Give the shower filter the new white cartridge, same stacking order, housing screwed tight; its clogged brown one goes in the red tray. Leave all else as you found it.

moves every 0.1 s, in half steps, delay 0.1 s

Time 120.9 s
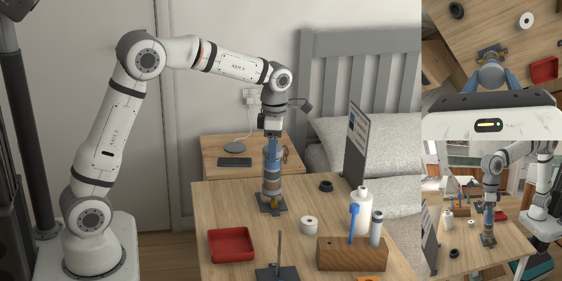C526 R536668560499600499492499400055e456581524

R498500501502454499500
hold
hold
R500498500502508499500
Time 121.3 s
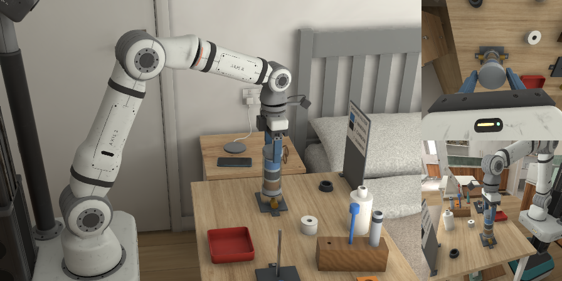C526 R536668560500600500520500402065e456580524

R500498500500546500500
R500500500500588500500
R500500500500610500500
R498500501502614499500
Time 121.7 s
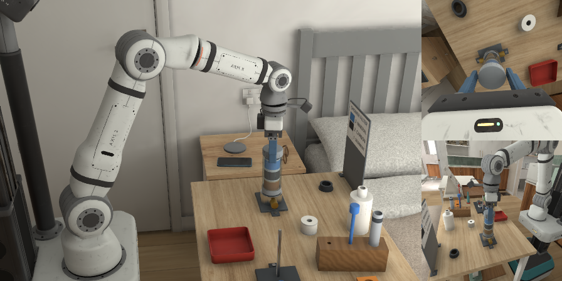C526 R536668560500600500478500402065e456580524

R498498501502614499500
R500500500500614500500
R500500500500614500500
R500500500500614500500
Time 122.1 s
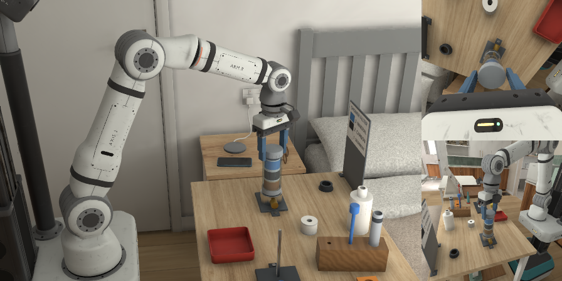C526 R536668560500600500413500451065e456580524

R500498500503614501500
R500500500503614501500
R500500500500614500500
R500500500500614500500
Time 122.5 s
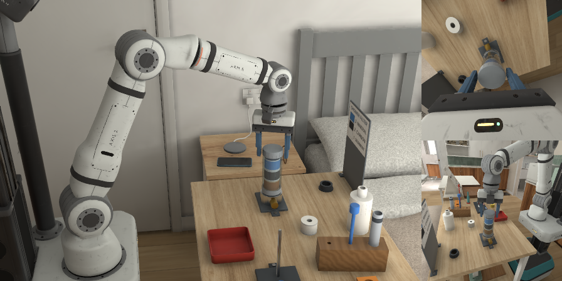C526 R536668560500600500405500532065e456580523

R500500500500614500500
R499500498500614500500
R498498501500614500500
R500498500502614499500
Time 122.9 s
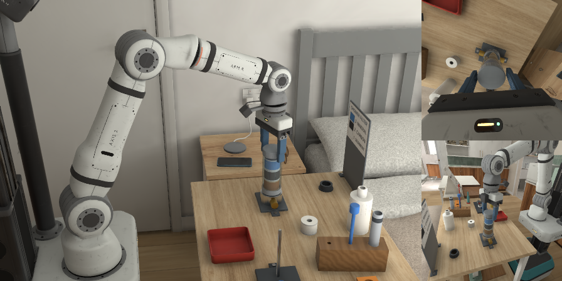C526 R536668560500600500460500591065e456580524

R500500500502614499500
R500500500503614501500
R500500500503614501500
R500500500500614500500
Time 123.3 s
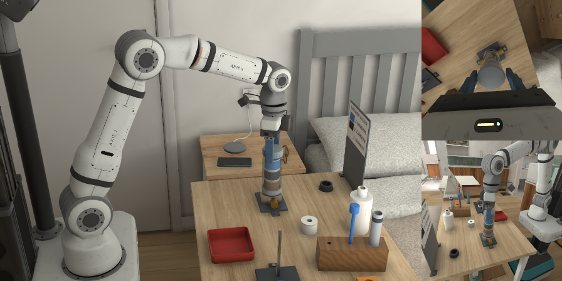C526 R536668560500600500541500591065e456580524

R500500500500614500500
R500500500500614500500
R499500498502614499500
R500498500502614499500
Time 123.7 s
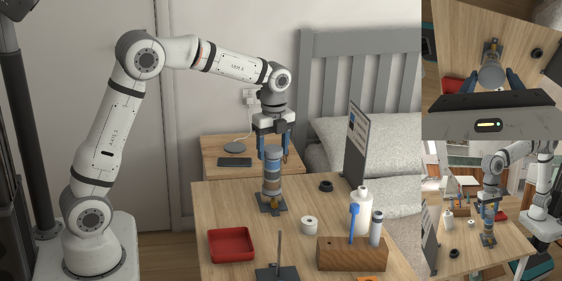C526 R536668560500600500595500531065e456580524

R500498500500614500500
R500500500501614502500
R498500501500614500500
R500500500500606500500
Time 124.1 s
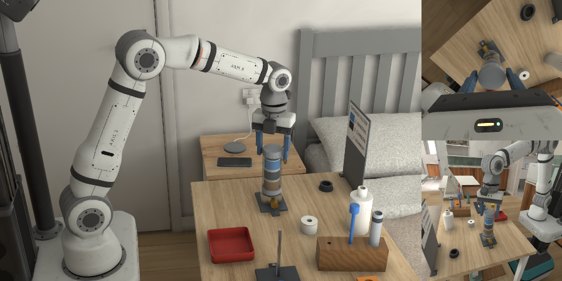C526 R536668560500600500587500451065e456580524

R500500500500568500500
hold
hold
R500498500500500500480
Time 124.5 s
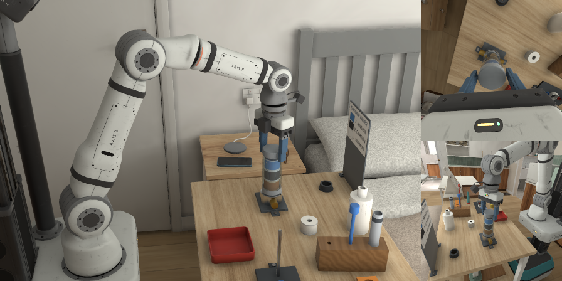C526 R536668560500600500560500420065e456580524

hold
hold
hold
R498500501
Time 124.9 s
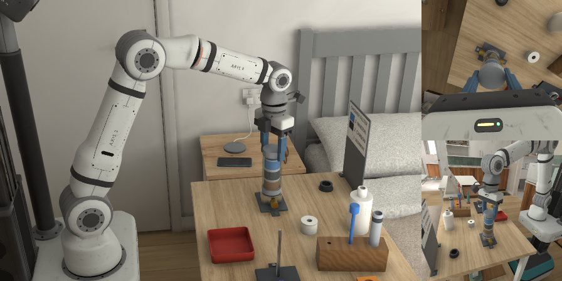C526 R536668560500600500560500420055e456580524

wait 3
R498500501500454500500
R498500501500408500500
R498500501500388500500
R498500501500386500500
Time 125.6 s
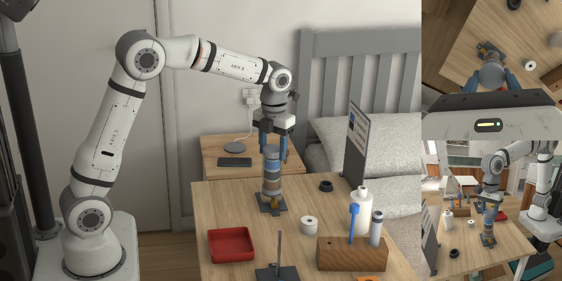C526 R536668560500600500582500443055e456580524

R500500500500386500500
R500500500500386500500
R500500500499386498500
R500500500499386498500
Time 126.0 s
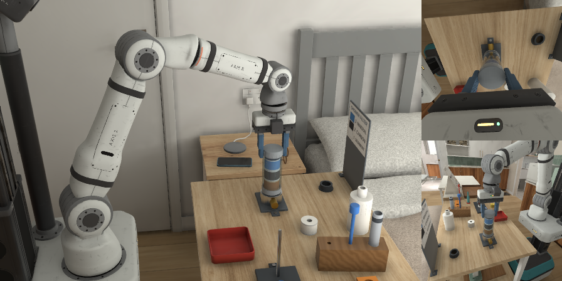C526 R536667560500600500597500523055e456580524

R500500500499386498500
R500500500499386498500
R500500500499384498500
R500500500499384498500
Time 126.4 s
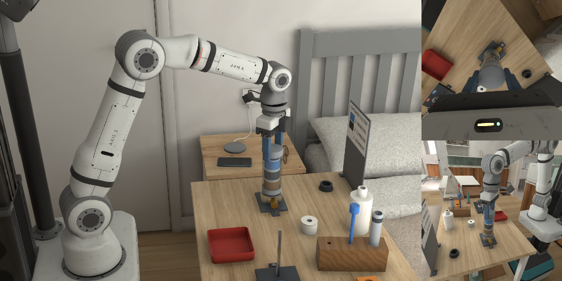C526 R536667560500600500549500587055e456580523

R501500502499386498500
R501500502499386498500
R501500502499386498500
R501500502499386498500
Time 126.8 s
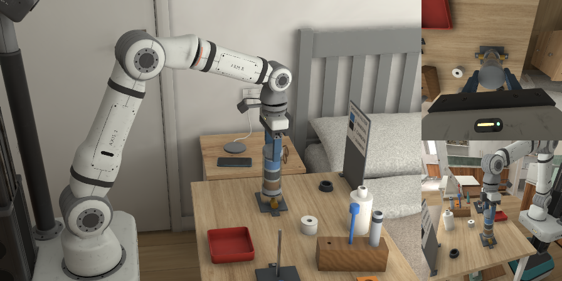C526 R536667560499600500468500595055e456580523

R501500502499386498500
R501500502499386498500
R501500502499386498500
R501500502499386498500
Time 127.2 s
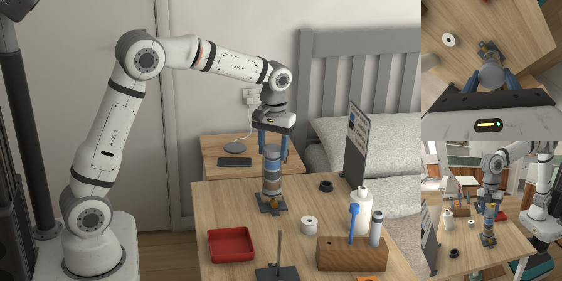C526 R536667560499600500408499540055e456580523

R499500503499386498500
R499500503499386498500
R499500503499386498500
R499500503499386498500
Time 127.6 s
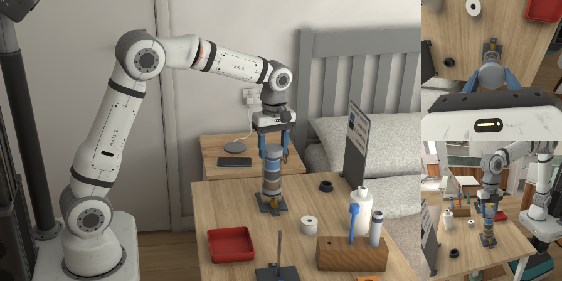C526 R536667560499600500409499459055e456580524

R499500503499384498500
R499500503499384498500
R499500503499386498500
R499500503499394498510
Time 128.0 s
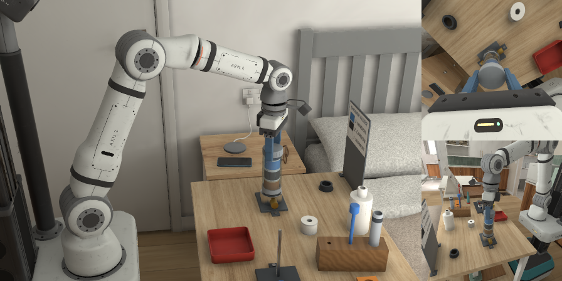C526 R536667560499600500470499405055e456580524

R498500501500432500500
hold
R502500499501496497500
R500498500501506497500
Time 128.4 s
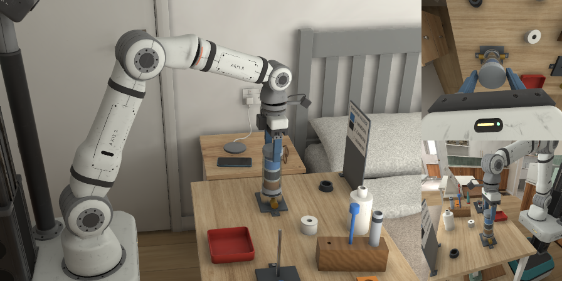C526 R536667560499600500520500402065e456580524

R500498500500538500500
R500500500500574500500
R500500500500598500500
R498498501500608500500
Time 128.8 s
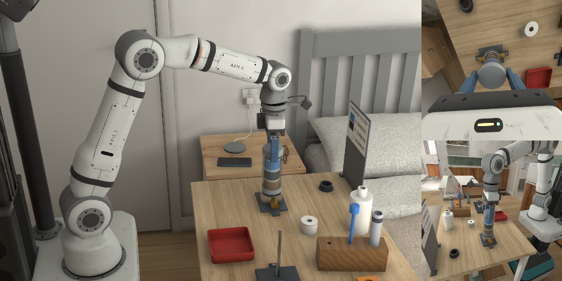C526 R536667560500600500493500400065e456580524

R500500500500612500500
R500500500502614499500
R500500500502614499500
R499498498500614500500
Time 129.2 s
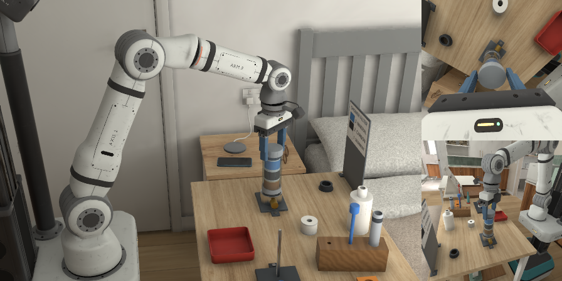C526 R536667560500600500423500436065e455580523

R500500500501606502500
R500500500501590502500
R500500500500556500500
hold
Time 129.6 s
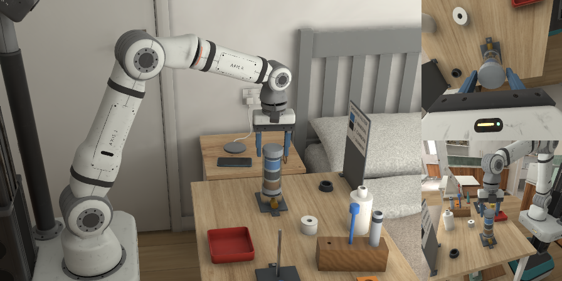C526 R536667560500600500400500506065e456580523

hold
R500500500500500500480
hold
hold
hold
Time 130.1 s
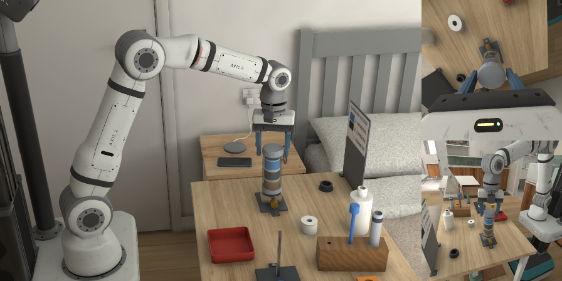C526 R536667560500600500401500516065e456580524

hold
hold
hold
hold
R499498498500462500500
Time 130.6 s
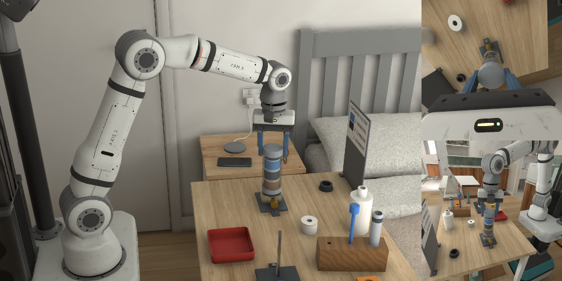C526 R536667560500600500401500516056e456580524

R499498498500422500500
R500496500500400500500
R500496500500392500500
R500494500500388500500
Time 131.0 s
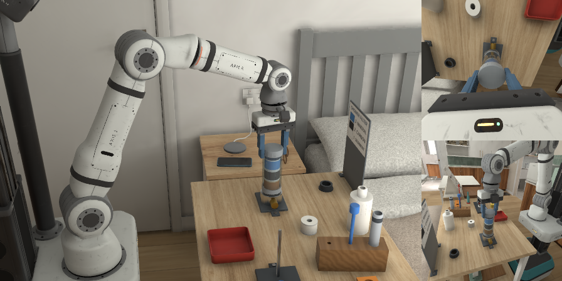C526 R536667560500600500408500461056e456580523

R500494500500386500500
R500494500500386500500
R500492500499386498500
R502492499499394498500
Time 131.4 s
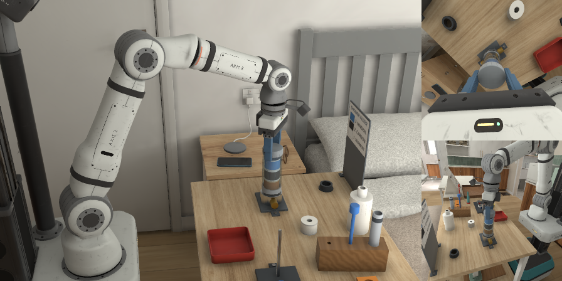C526 R536667560500600500467500406056e455580523

R502492499499408498500
R503494501499444498500
R501494502
hold
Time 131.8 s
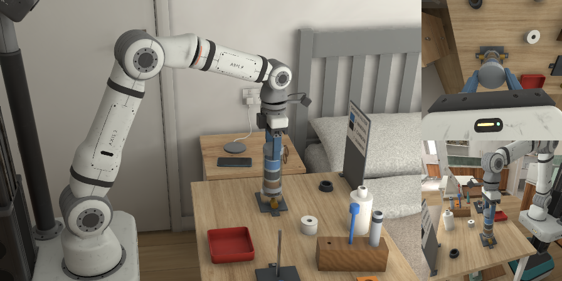C526 R536666560500600500520500402056e455580523

R500500500500500500500
hold
R499498498
R499482498
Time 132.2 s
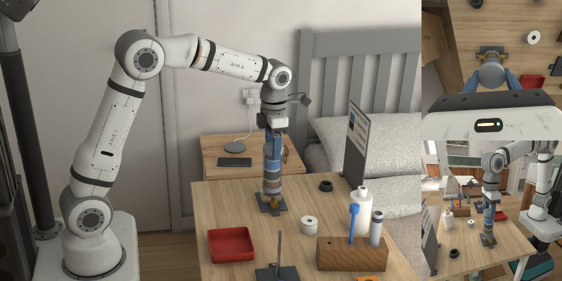C526 R536666560500600500520500402056e455580523

R499462498
R498442501
R498428501
R498420501
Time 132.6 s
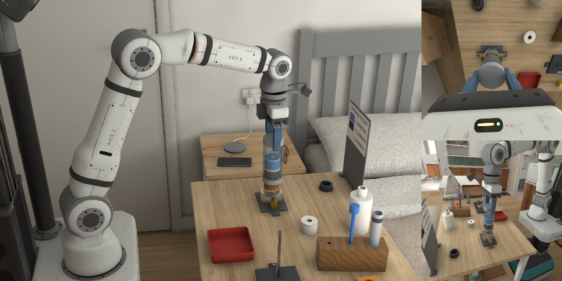C526 R536657560500600500520500402056e454579523

R500418500
R500420500
R503424501500502500500
R516432508500514500500
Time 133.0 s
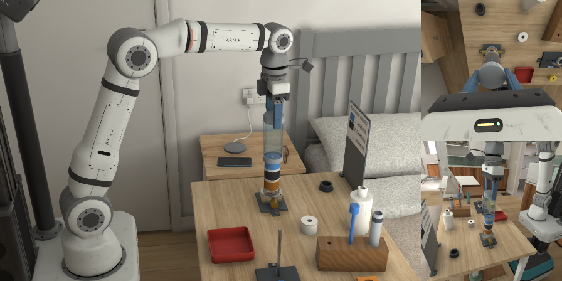C526 R536640560500600500520500402056e452578522

R536450518500528500500
R558496530500532500500
R574542538500530500500
R580568542500530500500
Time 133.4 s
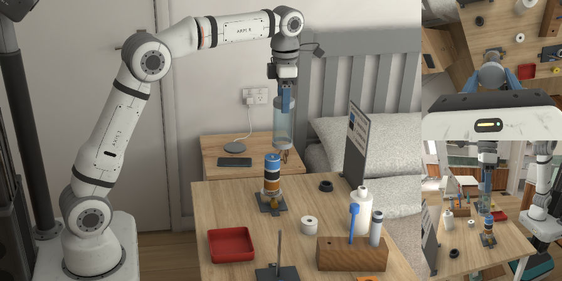C526 R545634565500600500501500400056e459582525

R577576539500530500500
R561584531500522500500
R544598523502514499500
R525606513
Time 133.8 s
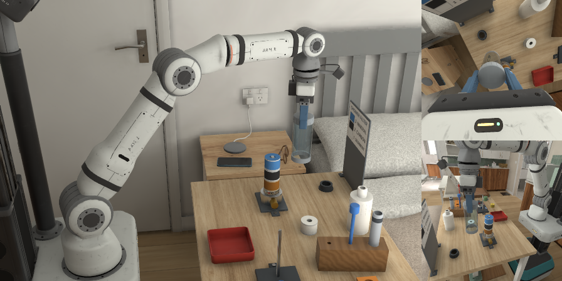C526 R560651573499600500483499401056e475594533

R514604507
R505584502
R503560501
R499530498499500498500
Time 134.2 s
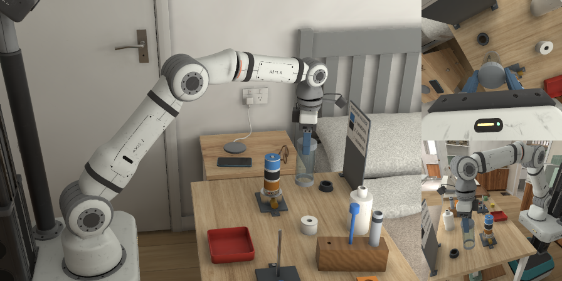C526 R562671574499600500481500402056e479598535

hold
R498498501
hold
hold
hold
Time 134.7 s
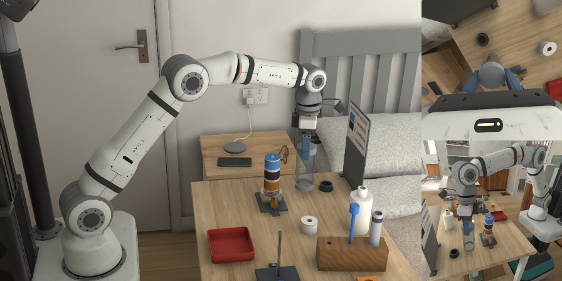C526 R562674574500600500481500402056e480599535

R499508498
R500518500
R500522500
R498518501500500500511
R498510501
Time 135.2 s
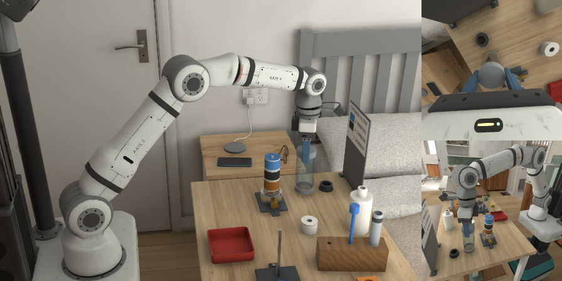C526 R562677574500600500481500402056e480599535

hold
R500500500
hold
hold
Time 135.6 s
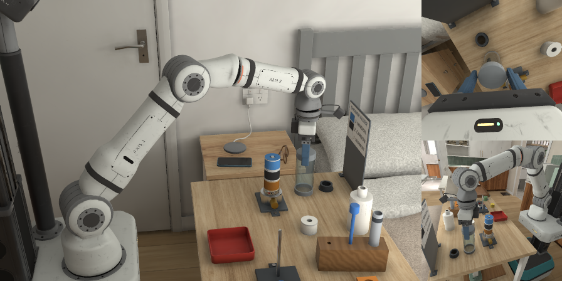C526 R562678574500600500481500402067e480599536

R499470498500500500513
R497442499
R485426495499500492490
R468430492497500482500
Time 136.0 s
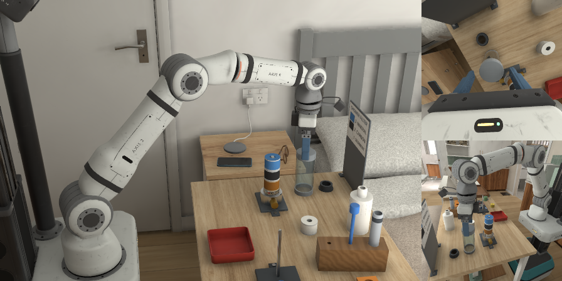C526 R562671574501600500481500402080e479598535

R446442484495500472500
R431460479492500466500
R425474477491500463500
R423480476493500462500
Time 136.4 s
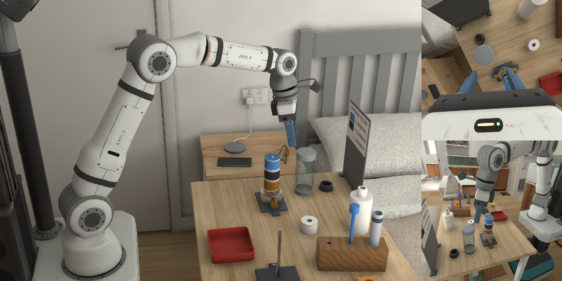C526 R550660570522597496481500402066e461584530

R424488478493500462500
R428498478491500463500
R435514479491500463500
R444526480492500464500
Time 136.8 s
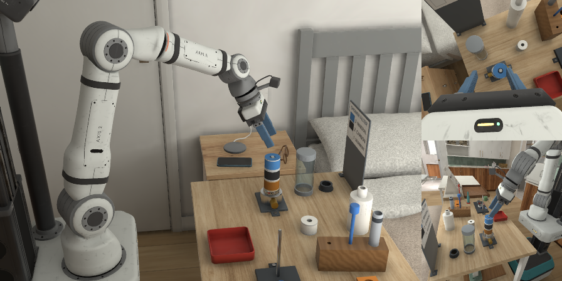C526 R535659565549587491482500402066e438574521

R461536484494500470500
R482538488495500478500
R499532492497500488500
R507520495
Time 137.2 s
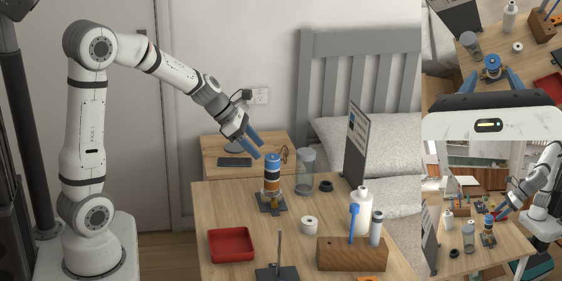C526 R528666562565575488482500402066e430572517

R507510497
hold
hold
hold
R516518496
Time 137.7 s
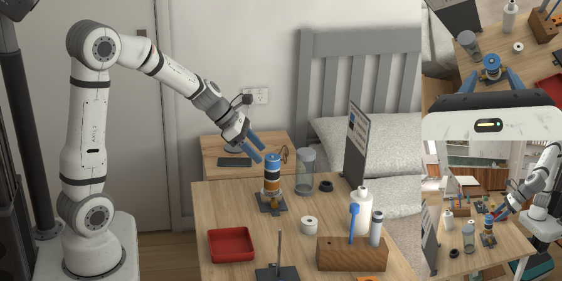C526 R529668561565575488482500402066e432573519

R532536493
R542548491
R541546489500500500487
R534536492
